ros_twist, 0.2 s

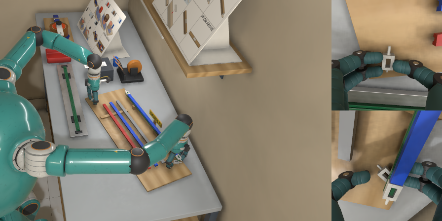R 650 -290 8, 0 -1 -100, 94 33 0, 45, tips 0 -32 129, 12 31 131, -12 30 131. L 504 235 8, -1 0 -100, -20 -98 0, 13, tips 0 17 129, 12 -13 130, -12 -13 130. Base. Camera -171 -1181 1310, 48 60 -64, 84 -53 13

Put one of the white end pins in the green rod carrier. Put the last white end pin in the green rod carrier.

right_twist: {linear: {x: 0.000, y: 0.000, z: 0.000}, angular: {x: 0.00, y: 0.00, z: 0.00}}
right_gripper: {position: 0.033}
right_thumb: {thumb_x: 0.000, thumb_y: 0.017, thumb_z: 0.000}
right_index: {index_x: 0.000, index_y: -0.013, index_z: 0.000}
right_middle: {middle_x: 0.000, middle_y: -0.013, middle_z: 0.000}
left_twist: {linear: {x: 0.000, y: 0.000, z: 0.000}, angular: {x: 0.00, y: 0.00, z: 0.00}}
left_gripper: {position: 0.000}
left_thumb: {thumb_x: 0.000, thumb_y: -0.007, thumb_z: -0.002}
left_index: {index_x: 0.000, index_y: 0.000, index_z: 0.000}
left_middle: {middle_x: 0.000, middle_y: 0.000, middle_z: 0.000}
cmd_vel: {linear: {x: 0.000, y: 0.000}, angular: {z: 0.00}}
